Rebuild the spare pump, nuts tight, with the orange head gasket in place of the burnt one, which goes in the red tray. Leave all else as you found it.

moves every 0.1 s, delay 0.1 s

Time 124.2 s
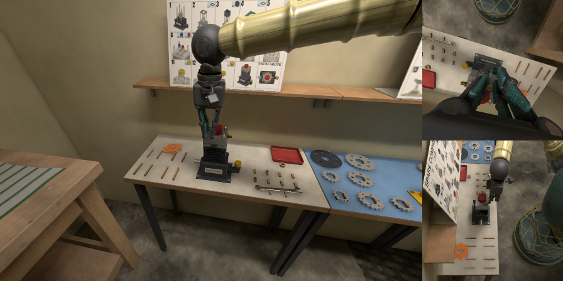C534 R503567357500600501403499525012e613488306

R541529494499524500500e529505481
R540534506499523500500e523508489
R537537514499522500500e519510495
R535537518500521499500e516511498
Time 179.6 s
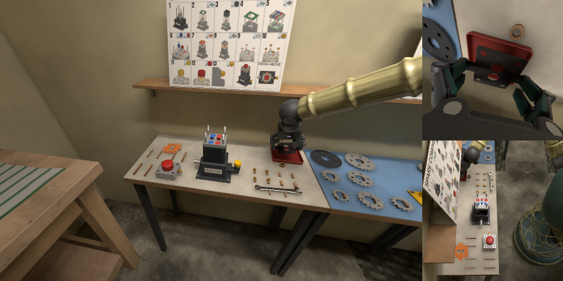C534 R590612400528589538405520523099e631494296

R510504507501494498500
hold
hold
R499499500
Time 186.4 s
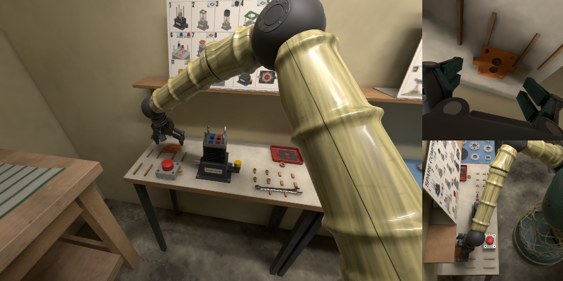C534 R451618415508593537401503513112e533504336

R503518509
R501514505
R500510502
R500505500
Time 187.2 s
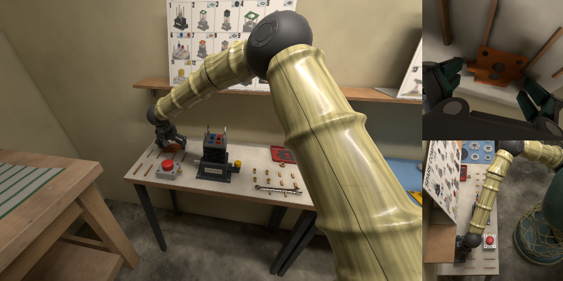C534 R452625418508593537401503514112e532507339

R500500500
R500500500500500500500
hold
hold
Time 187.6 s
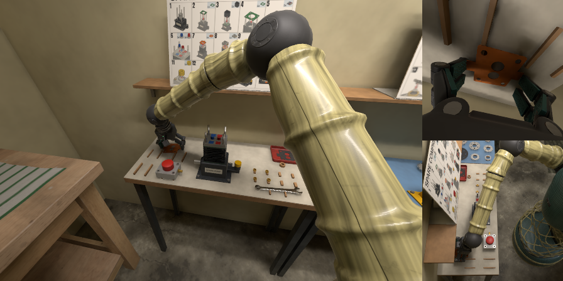C534 R451624418507593537401503514099e532507339

hold
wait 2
R501496500
R501488500e505495498
R502475498500502500500e508489494
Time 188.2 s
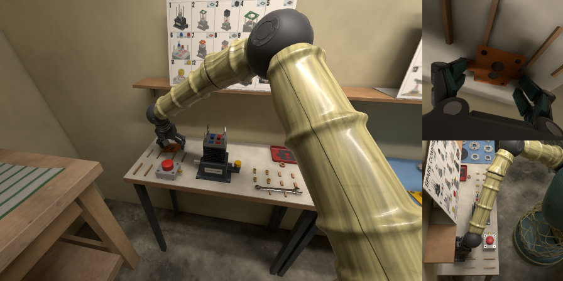C534 R452622418508593537401503513099e533506338

R506466494500506501500e508481488
R514461485500514501500e507472480
R521461477501522501500e506467474
R524461474501525501500
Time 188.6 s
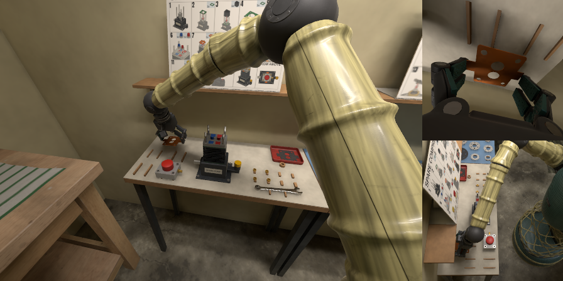C534 R457606412513592536406501533099e536495330

R525461473501526501500
R525461473500526501500
R525462473500526501500e505472470
R526462473501527500500e506474470
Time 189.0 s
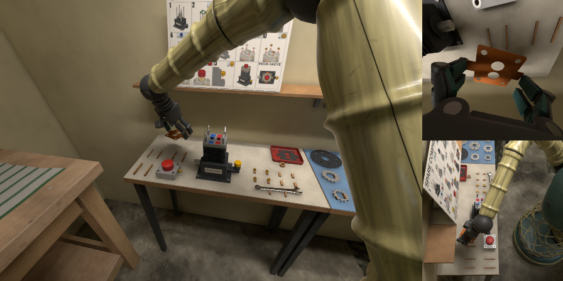C534 R468589401524592531425498566099e538481316

R527463473501527500500e505475469
R528464473501528500500e505476468
R531466473501528500500e505478468
R534470473501528499500e506480469
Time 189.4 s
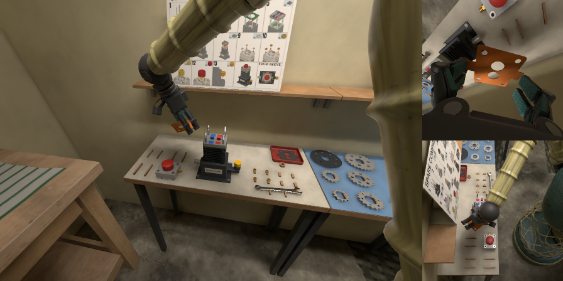C534 R481574389534591522457494590099e541470301

R537474473501529499500e507482470
R541482476501529499500e509484473
R545490479501528499500e511487477
R543499482501524499500e510491483
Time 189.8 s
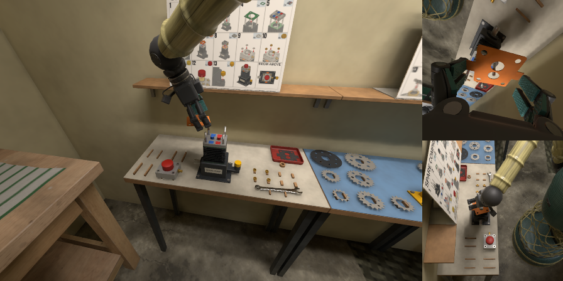C534 R498566378541591508498492600099e545463289

R537504486501520499500e507494489
R522510492500512499500e502498497
R508515497500505499500e498502504
R501511500e497502504
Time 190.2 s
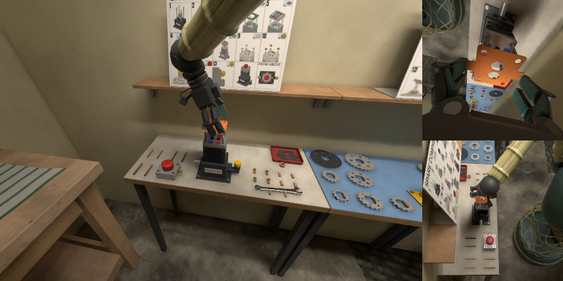C534 R509569374543590501517491598099e546461287

Re499501502
hold
hold
hold
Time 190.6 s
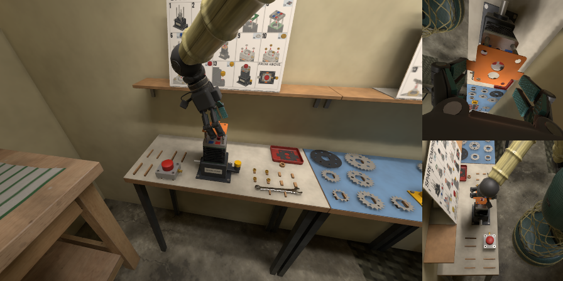C534 R509570374543590501518490598099e546461287

hold
hold
R501504500499500500500
R501508500
R501508500499500499500
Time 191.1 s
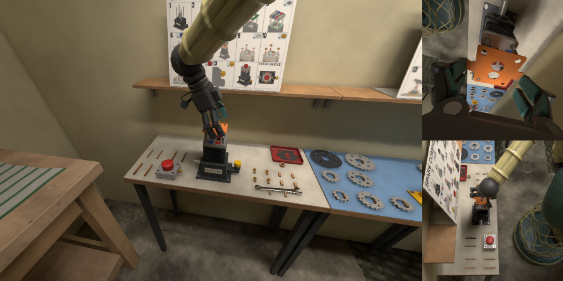C534 R509571374543590500518491598099e546462288

R500507500
R500509500
R500513500
R500515500
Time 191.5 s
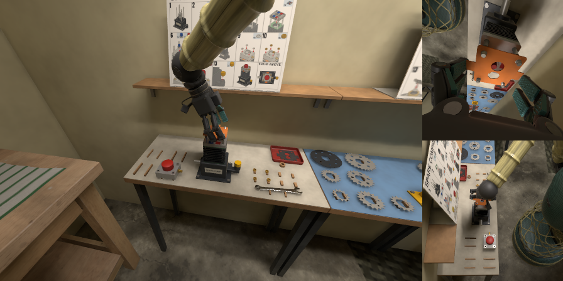C534 R509576374544590500518492598099e544463290

R500516500500500500500e499504508
R500515500
R501512500
R500506499
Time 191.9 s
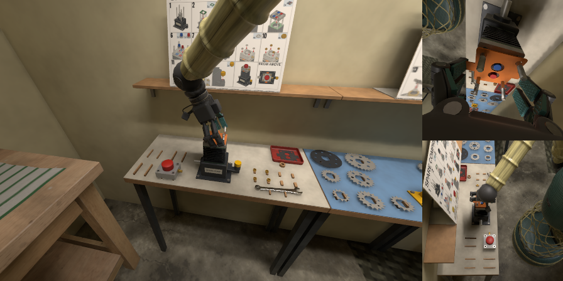C534 R509582374544590499518492598099e543464293

R500502500500500500513
R500502500
hold
hold
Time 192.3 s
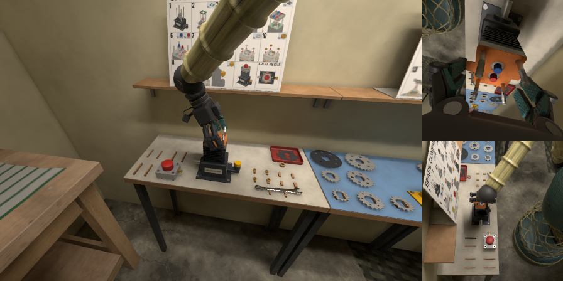C534 R509583374544590499518492598112e543465293

hold
hold
hold
hold
R500489500
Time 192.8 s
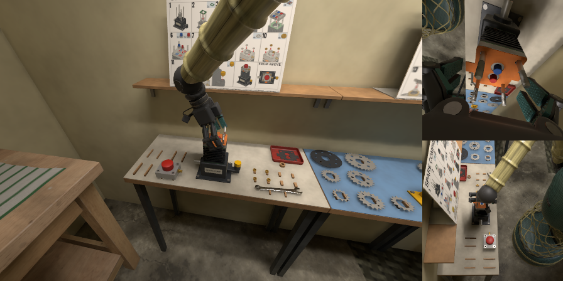C534 R509583374544590499518492598112e543465293

R497480501500500501496
R479485503500500505500e504500501
R460498506500500509491e500507513
R450510508500499511500e494511518
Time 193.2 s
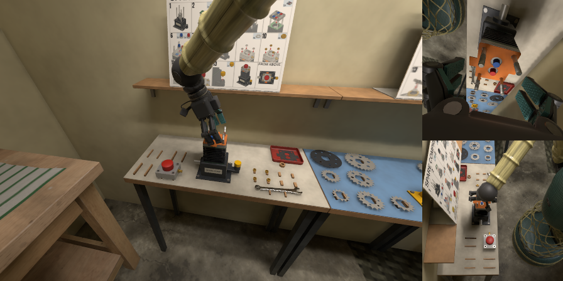C534 R503578376539592500518493598106e544465294

R447516505500499512495e492512520
R449522500500499513500e493512520
R451526496500499513495e495512519
R453530492500499513500e496512518
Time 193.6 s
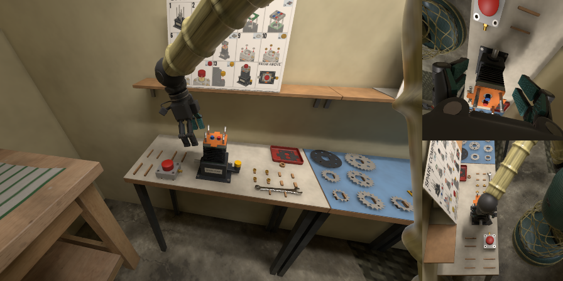C534 R481585377523597500518496598095e540470302

R455532489500500513495e495512517
R458532487500500513500e495512517
R463532488500499512500e495513516
R476528492500499508500e495511514
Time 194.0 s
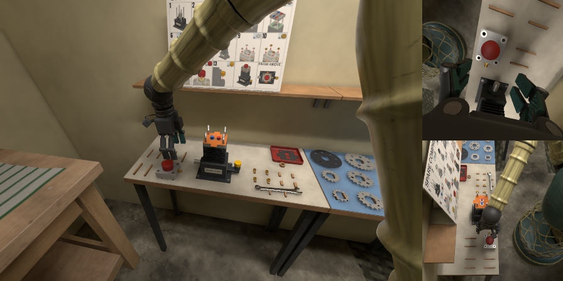C534 R462599372505600500518499598088e537476309

R489523497500500504500e496509510
R497514499e498505506
hold
hold
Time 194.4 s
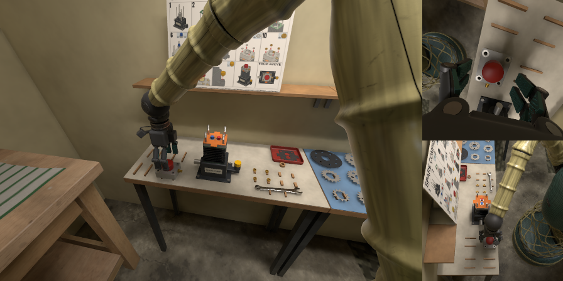C534 R458607371500600500517500598088e535478312

hold
hold
R499509500
R499517500
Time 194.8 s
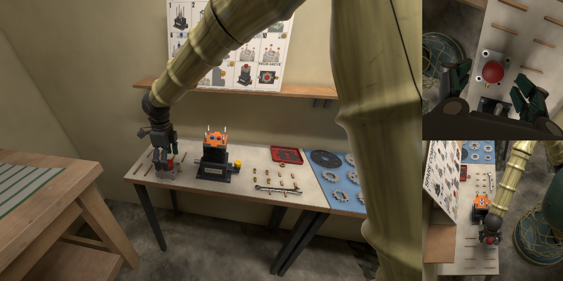C534 R458608371500600500517500598088e534478312

R498523500
R498524500e492510510
R498521499e494509509
R499515500
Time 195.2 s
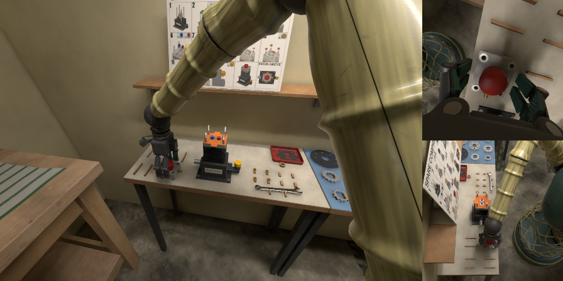C534 R457618371500600500517500598088e531482316

R500508499
hold
hold
R500499500500500500460
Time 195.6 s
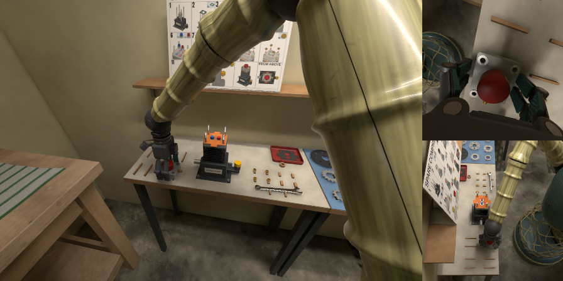C534 R457620371500600500517500599088e530483316

R500499500500500500460
R500500500500500500460
R500500500500500500460
R500500500500500500490
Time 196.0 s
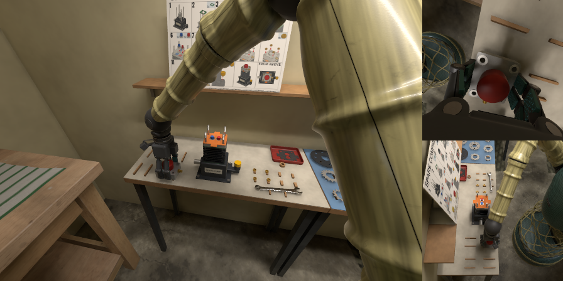C534 R457620371500600500517500598072e530483316

R500500500500500500490
R500500500500500500490
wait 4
R500492500
R500483500
R501473500e512490492
R504468501e515489491
R507467503e516488489
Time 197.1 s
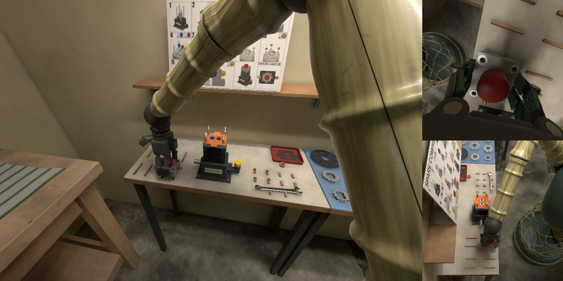C534 R457612371500600500517500598072e534479313

R510468503e517489490
R511469503e517489490
R511469504e517490490
R511470503e516491490
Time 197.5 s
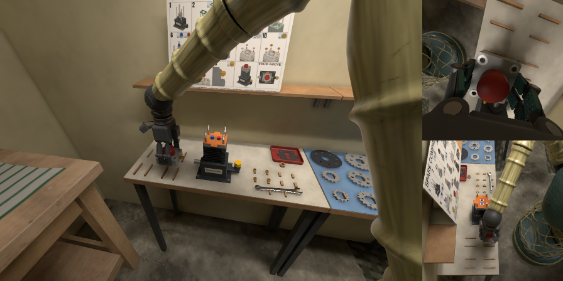C534 R462599372500600500517500598072e541475309

R511469504e516491490
R510469503e515492490
R511470503e515492490
R512470504e515492490
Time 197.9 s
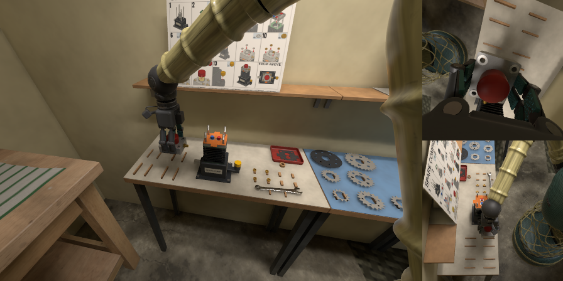C534 R466586374500600500517500598072e548471304

R513470504e516493490
R515472503501500500500e516493490
R517473503
R519473502
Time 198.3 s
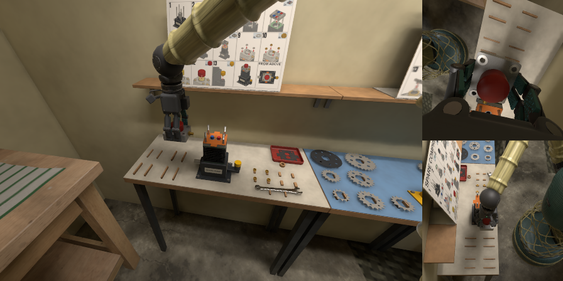C534 R473574376500600501517499598072e556468300

R521476501
R524480502e521496492
R527484501e523498493
R529490500e524498492
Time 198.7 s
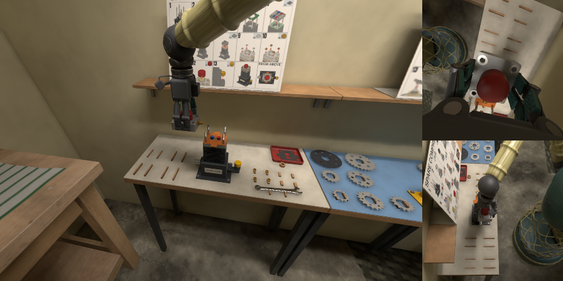C534 R483565377500600501517499598072e565466296

R530494498
R531498497
R531500497
R530502498e523501494
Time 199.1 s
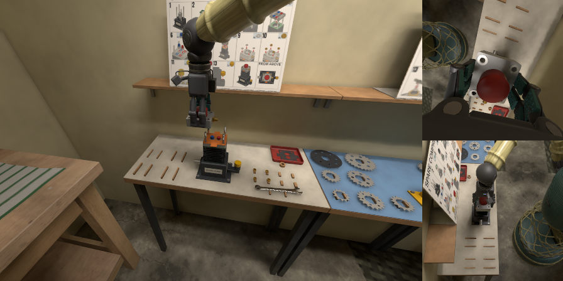C534 R496563376499600501517499598072e574465291

R527503498e522502496
R517509499
R506512499
R500509500
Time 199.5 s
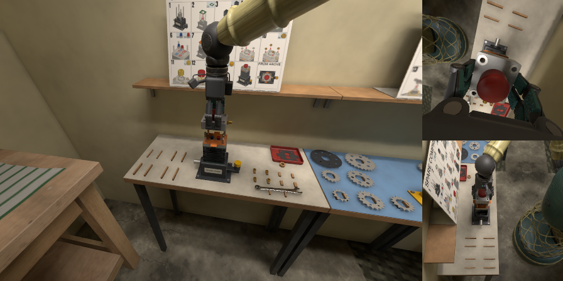C534 R505567375499600501517500598072e580466291

hold
hold
hold
hold
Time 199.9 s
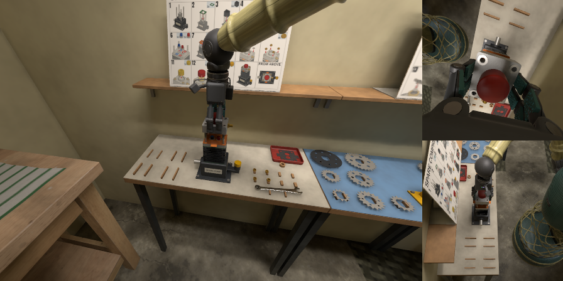C534 R506568375500600501517500598072e580466291

hold
hold
R499501499
R499504499
R500506499
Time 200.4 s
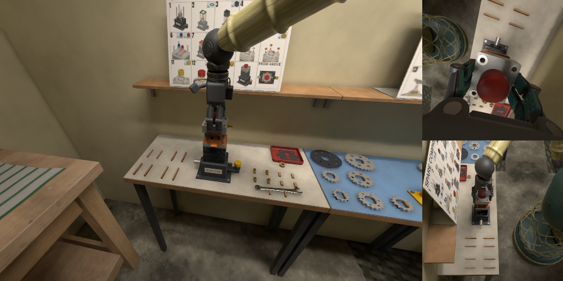C534 R505569375500600500517500598072e580466291

R500506500
R499508500
R499510499e502503505
R499509499
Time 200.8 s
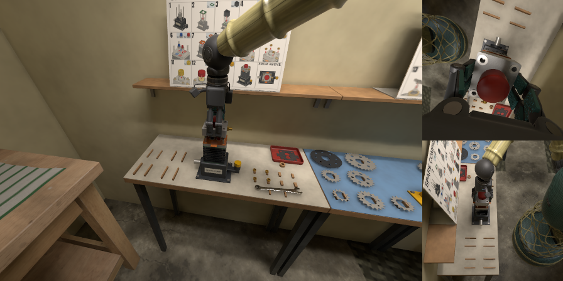C534 R505573375500600501518499598072e579466293

R499507500500500501500
R499505500
R499505500
R499505500
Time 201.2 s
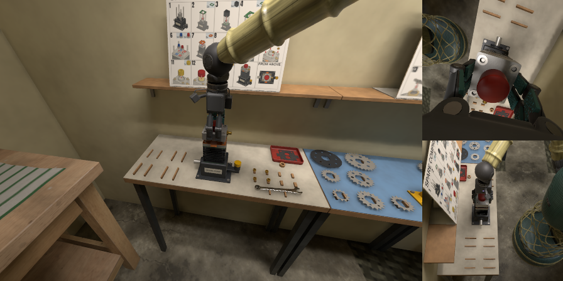C534 R505577375499600500518500598072e579467294

R499505500
R500505500
R500505500
hold
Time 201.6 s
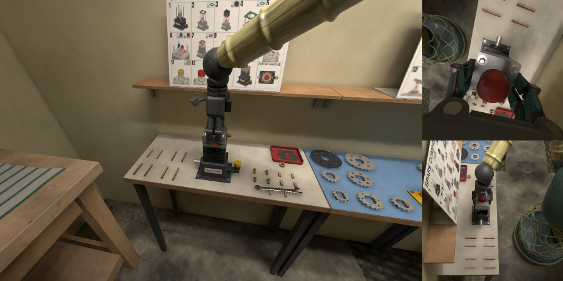C534 R505580375499600500518500598072e579468295

hold
hold
R500502499501500500516
hold
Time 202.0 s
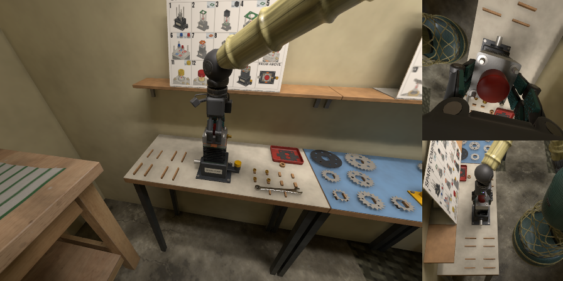C534 R505580375500600500518500598072e578467295

hold
hold
hold
hold
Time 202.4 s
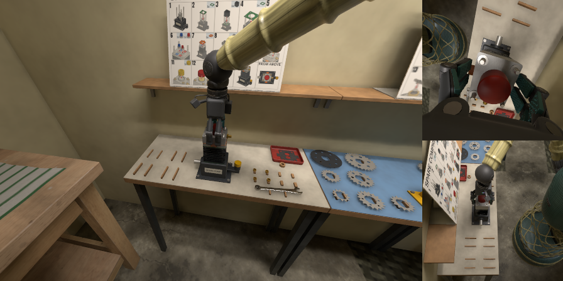C534 R506580375500600501518499598088e578467295

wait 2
R500488500
R502476500500499500496e509497492
R512469497500497500500e520497486
R526471494500495500490e528498482
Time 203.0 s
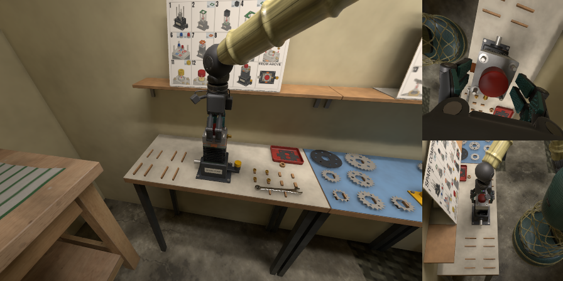C534 R507574375500600501516499599084e583466292

R539482491500493500500e538501481
R547498489500491500493e544505483
R549516489499490500500e543510489
R545526490499489499492e539513493
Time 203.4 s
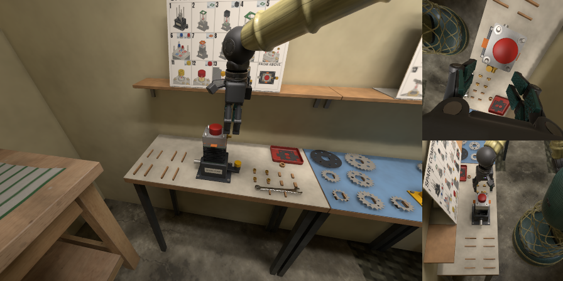C534 R524569371499600501505499600070e600469285

R541533490500489499500e535515497
R538537491500490499493e533516499
R537539491500490499500e530516501
R535541492500490499493e528517502
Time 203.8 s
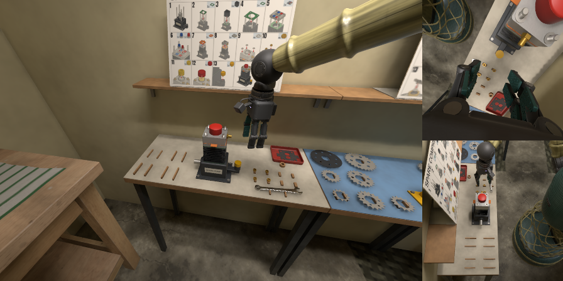C534 R542584366499600500489499599055e616476284

R534540492500491499500e527518502
R534541491500491499494e526519502
R533541492500491499500e524518503
R528540493500492499500e520517504
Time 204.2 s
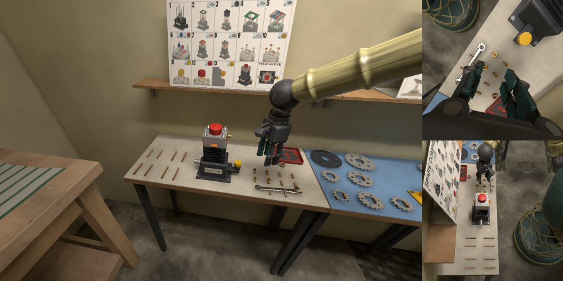C534 R557602363499600500474500597042e627484285

R517533496500495500500e511513508
R506525498500498500500e502507510
R501513499
hold
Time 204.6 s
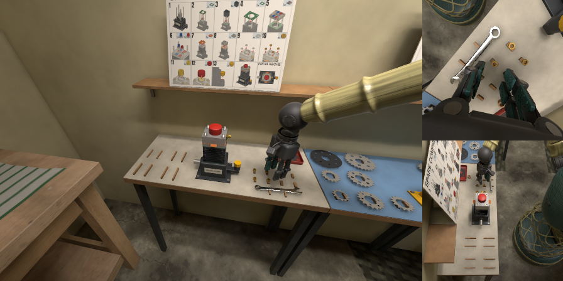C534 R563615361499600500468500595042e630488288

hold
hold
hold
hold
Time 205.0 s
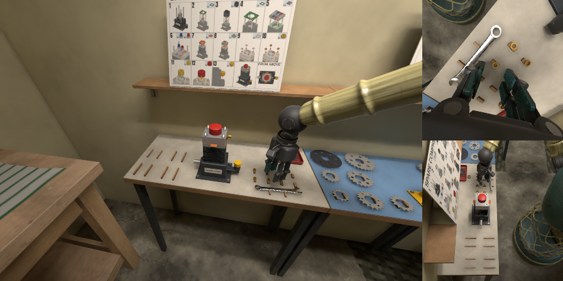C534 R563615361500600500468500595042e630488288

hold
R501507501500500500479
R502514502
R502515502
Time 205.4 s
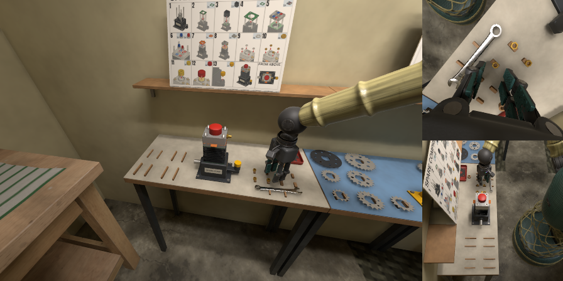C534 R564618361500600500468500595023e629488290

R500512500e499504508
R500507499e500503504
Re500501501
hold
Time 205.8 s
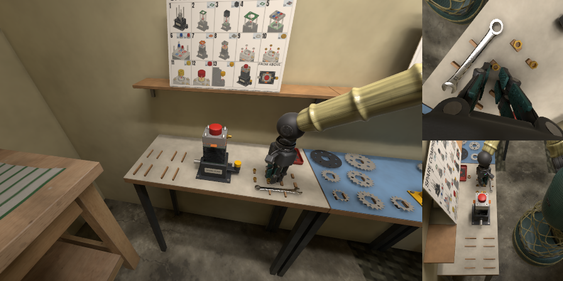C534 R564621361500600500468500595021e629489292

R500501500500499500479
hold
hold
hold
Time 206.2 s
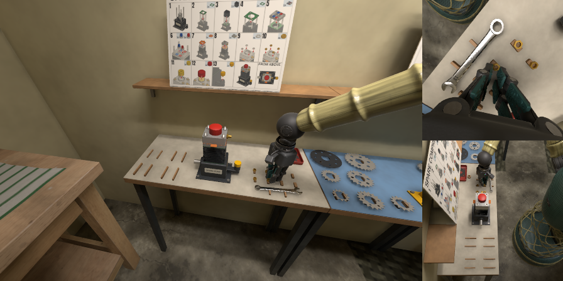C534 R564621361500600500467500595012e629489292

hold
hold
R500490500
R498478501500499500500e504496488
R490465504500494500500e503495488
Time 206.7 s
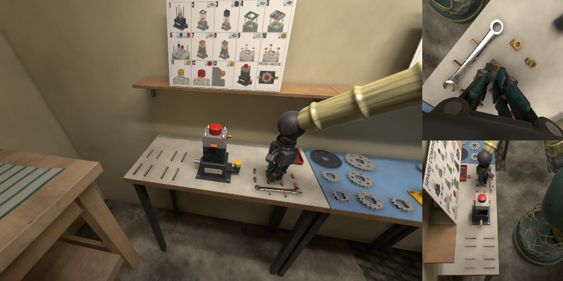C534 R564617361500600500467500594012e630488289

R480459508500487499500e498495494
R472458512500482499500e493495502
R467460513500479500500e490497508
R466461514500477500500e489498511
